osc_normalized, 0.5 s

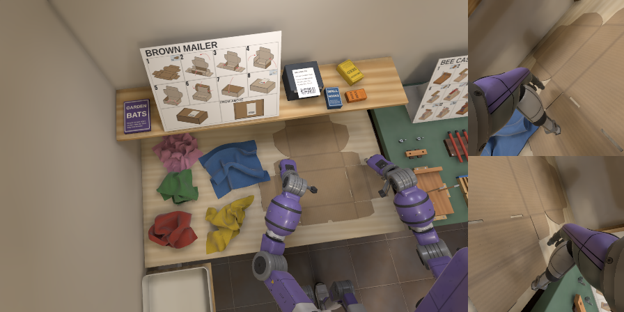R 604 -239 38, 4 -40 -92, 90 41 -14, 62, tips 15 -5 124, 15 99 126, 6 44 74, -10 40 66. L 628 152 51, -4 9 -100, -97 22 6, 62, tips 15 6 124, 15 -99 125, 7 -43 74, -10 -40 66. Base. Camera 351 402 1216, 32 -3 -95, -13 -99 -1

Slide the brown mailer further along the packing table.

[-0.011, 0.008, -0.036, 0.000, 0.000, 0.000, -0.27, 0.000, 0.000, 0.000, 0.000, 0.000, 0.000, 0.000, 0.000, 0.000, 0.000, 0.000, 0.000, 0.265, -0.075, -0.123, 0.103, 0.082, 0.311, -0.30, 0.000, 0.000, 0.000, 0.000, 0.000, 0.000, 0.000, 0.000, 0.000, 0.000, 0.000, 0.000, 0.000, 0.000, 0.000]
